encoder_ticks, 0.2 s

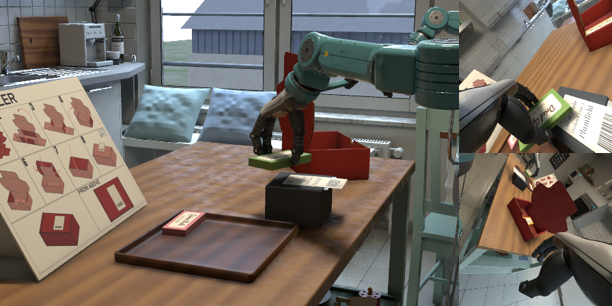R joints 94 105 -80 121 112 -61 -46, 371 -414 1025, 14 -10 -99, 57 82 0, 55, tips 15 12 125, 21 81 126, 4 82 125. L joints 37 86 -29 128 72 -58 25, 435 336 981, 0 1 -100, -95 33 0, 52, tips 15 -12 124, 21 -78 125, 4 -79 125. Torso joints 286. Base. Camera -14 1496 1253, 42 -88 -21, -90 -43 0
3117,3240,1142,3422,3324,1354,1525,55,15,12,125,21,81,126,4,82,125,2470,3029,1717,3508,2868,1390,2334,52,15,-12,124,21,-78,125,4,-79,125,286,0,0,2048

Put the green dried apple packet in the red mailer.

3117,3239,1141,3421,3324,1355,1524,55,15,12,125,21,82,126,4,82,125,2507,2957,1702,3593,2822,1312,2391,37,16,-31,121,21,-65,123,4,-71,123,287,0,0,2048
